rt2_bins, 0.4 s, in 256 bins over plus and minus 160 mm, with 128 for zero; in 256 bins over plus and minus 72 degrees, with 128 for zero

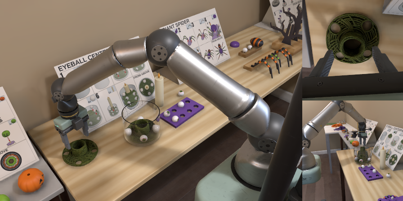R 558 365 75, 0 0 -100, 18 -98 0, 74. Base. Camera -196 608 788, 63 -50 -60, -64 -76 -4

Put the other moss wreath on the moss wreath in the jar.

0 128 128 110 128 128 128 84 128 128 128
